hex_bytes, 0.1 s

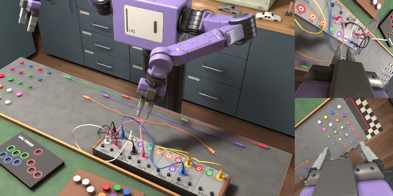R -554 723 1462, -34 90 -26, -60 0 80, 94. L -17 821 952, -30 92 -24, -95 -28 13, 20. Base. Camera 972, 0 62 79, 100 0 0

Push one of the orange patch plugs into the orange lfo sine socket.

8008008008008008000007378807ED7E377573BC97800800800
